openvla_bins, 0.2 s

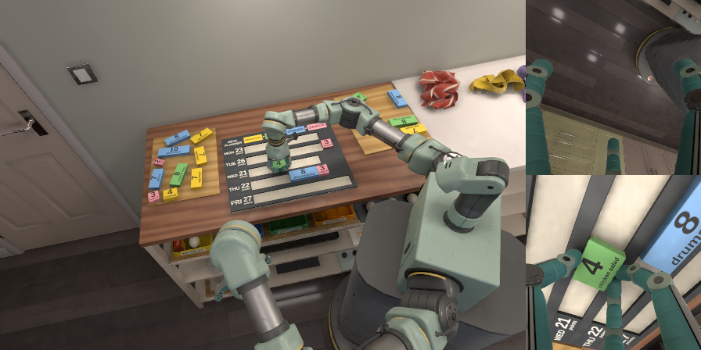R 66 -28 1287, 11 62 77, 14 76 -63, 30, tips 0 -48 147, 8 6 146, -9 7 146. L -22 269 750, 10 61 79, 40 -75 53, 142, tips 0 82 147, 71 -41 147, -71 -41 147. Base. Camera 1041, -10 -61 -79

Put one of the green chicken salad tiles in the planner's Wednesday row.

128 128 129 130 128 128 28 128 128 128 128 128 128 128 128 128 128 128 128 128 128 128 255 128 128 128 128 128 128 128 128 128 128 128 128
